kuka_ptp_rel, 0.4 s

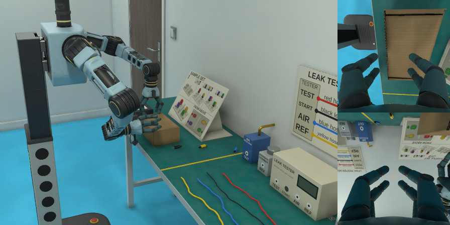R joints 39 52 -117 111 -69 -94 36, 399 -211 173, 100 1 5, -1 100 -3, 18, tips 19 -17 131, 19 18 131, -19 17 131, -19 -18 131. L joints 74 12 -97 81 78 -78 -108, 443 -10 147, -4 0 -100, 100 1 -4, 64, tips 19 39 131, 19 -41 131, -19 -41 131, -19 41 131. Torso joints 814. Base. Camera -181 -1689 831, 37 86 -36, 92 -40 1

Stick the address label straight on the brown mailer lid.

R: PTP_REL {A1 9.06, A2 0.65, A3 3.43, A4 9.20, A5 23.31, A6 9.46, A7 -30.23}
R: GRIP(4.1)
R: SET_thumb({thumb_x 0.0, thumb_y 4.2, thumb_z 0.0})
R: SET_index({index_x 0.0, index_y -3.7, index_z 0.0})
R: SET_middle({middle_x 0.0, middle_y -3.8, middle_z 0.0})
R: SET_ring({ring_x 0.0, ring_y 5.0, ring_z -0.3})
L: PTP_REL {A1 -0.10, A2 12.30, A3 -3.93, A4 18.49, A5 -14.28, A6 6.98, A7 10.98}
L: GRIP(35.3)
L: SET_thumb({thumb_x 0.0, thumb_y -9.4, thumb_z -0.8})
L: SET_index({index_x 0.0, index_y 12.0, index_z -1.8})
L: SET_middle({middle_x 0.0, middle_y 12.0, middle_z -1.8})
L: SET_ring({ring_x 0.0, ring_y -12.1, ring_z -1.8})
